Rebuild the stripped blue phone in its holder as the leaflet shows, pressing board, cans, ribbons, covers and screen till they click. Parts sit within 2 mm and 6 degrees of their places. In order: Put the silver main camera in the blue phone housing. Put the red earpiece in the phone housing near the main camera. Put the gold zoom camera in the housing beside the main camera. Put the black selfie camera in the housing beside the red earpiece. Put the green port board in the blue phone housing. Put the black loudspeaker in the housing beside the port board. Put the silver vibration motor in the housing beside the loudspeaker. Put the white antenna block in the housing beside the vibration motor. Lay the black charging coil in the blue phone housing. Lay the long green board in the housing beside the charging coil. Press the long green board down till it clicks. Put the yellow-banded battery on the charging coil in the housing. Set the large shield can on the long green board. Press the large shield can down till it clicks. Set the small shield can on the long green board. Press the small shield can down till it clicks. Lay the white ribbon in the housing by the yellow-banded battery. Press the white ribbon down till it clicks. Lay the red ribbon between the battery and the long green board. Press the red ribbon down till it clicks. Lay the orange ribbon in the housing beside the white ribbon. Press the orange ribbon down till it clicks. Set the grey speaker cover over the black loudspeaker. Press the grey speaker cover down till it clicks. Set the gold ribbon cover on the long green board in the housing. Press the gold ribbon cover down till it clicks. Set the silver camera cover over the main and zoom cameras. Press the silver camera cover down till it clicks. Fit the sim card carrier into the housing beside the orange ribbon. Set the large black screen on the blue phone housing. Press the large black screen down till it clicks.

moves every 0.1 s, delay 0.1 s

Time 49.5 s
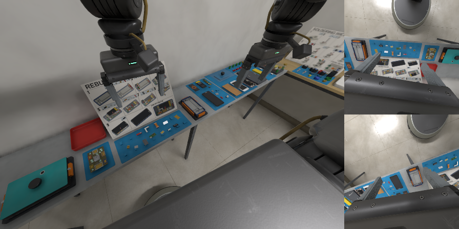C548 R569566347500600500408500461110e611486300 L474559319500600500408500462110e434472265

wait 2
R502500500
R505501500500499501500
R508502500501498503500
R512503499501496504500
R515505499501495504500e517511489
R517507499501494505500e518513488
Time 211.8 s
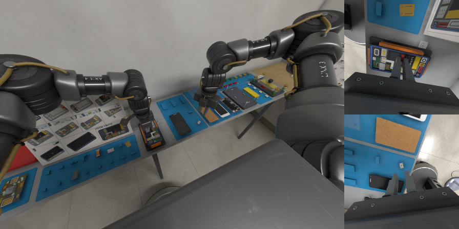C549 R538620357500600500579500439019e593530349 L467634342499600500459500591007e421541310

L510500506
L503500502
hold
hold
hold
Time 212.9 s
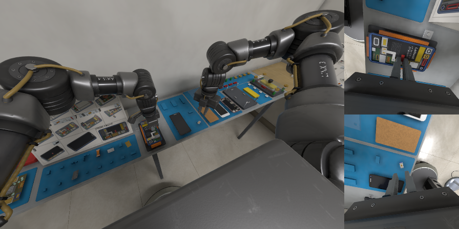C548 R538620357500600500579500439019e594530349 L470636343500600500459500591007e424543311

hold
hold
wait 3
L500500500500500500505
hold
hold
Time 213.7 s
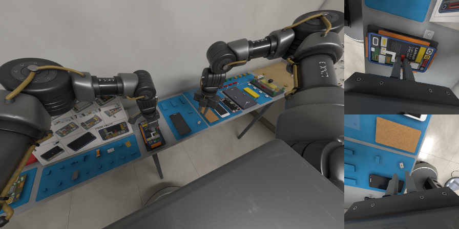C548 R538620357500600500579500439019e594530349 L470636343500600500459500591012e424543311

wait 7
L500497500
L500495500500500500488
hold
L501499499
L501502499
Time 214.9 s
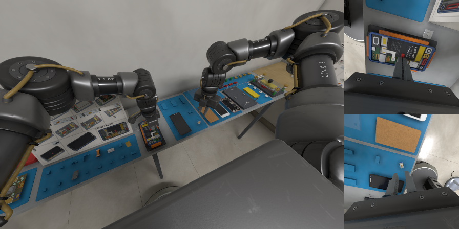C548 R538620357500600500579500439019e594530349 L470635343500600500459500591000e424542311

L501505499
L500506500
L500506500
L500508500
L500509500
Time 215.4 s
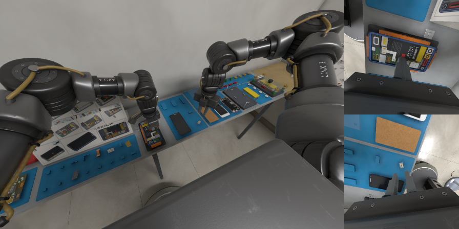C548 R538620357500600500579500439019e594530350 L471636344500600500459500591000e425543311

L500510500
hold
L500511500
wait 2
L500506500
L499500500e498495499
L497491499
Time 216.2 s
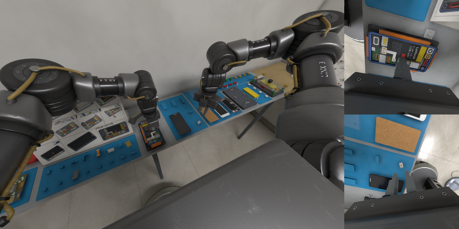C548 R538620357500600500579500439019e594530350 L471636343500600500459500591000e425543311

L493484497500500500540
L483484491500500500540
L471491485500500499540
L457499479500500499528
L448503475
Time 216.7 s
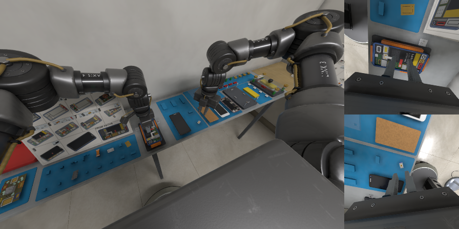C548 R537620357500600500579500439019e594530349 L460631338500600500459500591043e412538308

L443505472e445497481
L442506471
L442508471
L442509471
L442510472
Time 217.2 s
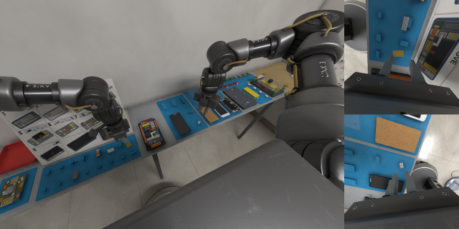C548 R538620357500600500579500439019e594530349 L432634325501600501459500591043e384538297

L444509472e456501467
L447508473
L454506477
L465505483
L478504489
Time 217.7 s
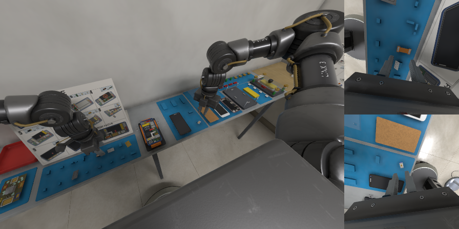C548 R538620357500600500579500439019e594530350 L408638314501600500459500591043e365540282

L490502495
hold
hold
hold
hold
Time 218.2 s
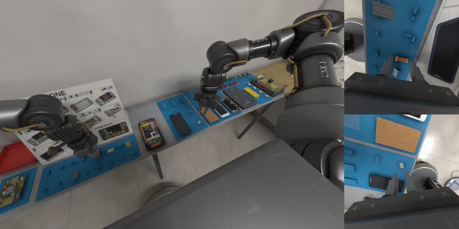C548 R538620357500600500579500439019e594530349 L406639312500600500459500591043e363540280

L500501500
L500502500
L500504500
L500505500
L500505500
hold
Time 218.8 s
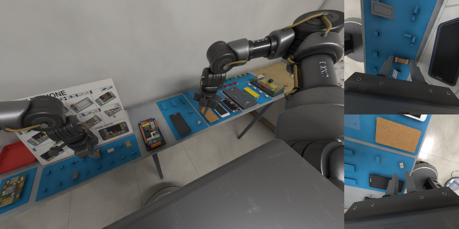C548 R538620357500600500579500439019e594530349 L406640312500600500459500591043e363541280

hold
hold
L500500500500500501492
hold
hold
hold
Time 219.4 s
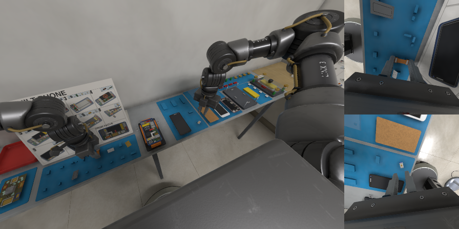C548 R538620357500600500579500439019e594530349 L406641312500600500459500591037e363542280

L500500500
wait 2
L500494500
L502488501
L511483503
L524483506
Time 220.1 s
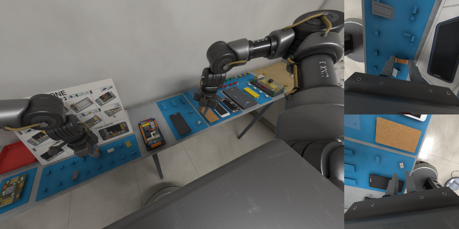C548 R538620357500600500579500439019e594530350 L407637313500600500459500591037e364539281

L541488512e528489526
L554494517
L563499519
L566500519
L567501519
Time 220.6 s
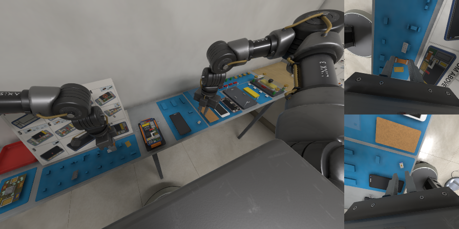C549 R538620357500600500579500439019e594530349 L432634320499600500459500591037e384537296

L566500519500500499500e558502531
L567500519
L566499519
L563500518
L556500517
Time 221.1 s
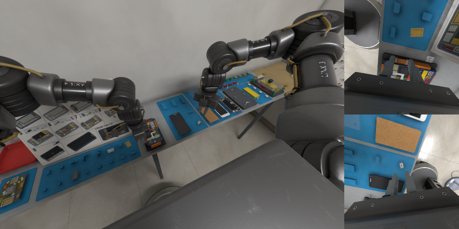C548 R538620357500600500579500439019e593530349 L465634329500600499459500591037e413540309

L542500512
L527500508
L512500504
L503500501
hold
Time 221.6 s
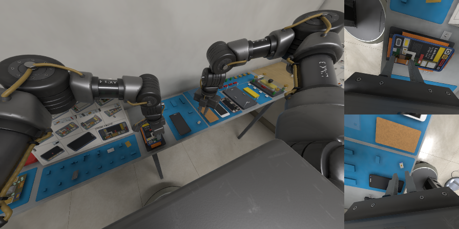C548 R538620357500600500579500439019e594530349 L477634332500600500459500591037e426541311

hold
hold
hold
L499502500
L499503500
L499504500
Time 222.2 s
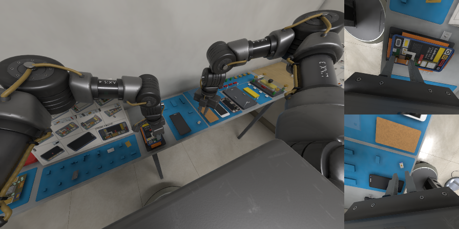C548 R538620357500600500579500439019e594530349 L477635332500600500459500591037e425542311

L499503500
L500503500
hold
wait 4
L500500499500500500504
hold
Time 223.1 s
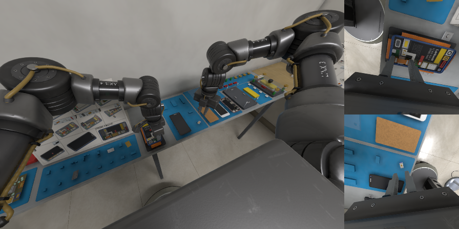C548 R538620357500600500579500439019e594530349 L477636332500600500459500591037e425543311

hold
L499500500
hold
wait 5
L500498500e501494499
L500497500500500500460e501493499
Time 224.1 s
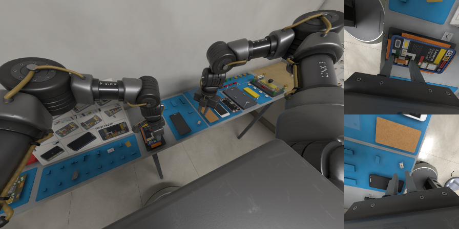C548 R538620357500600500579500439019e594530349 L477636332500600500459500591041e425542311

L501497500e503497500
hold
L501500500
hold
L500502499
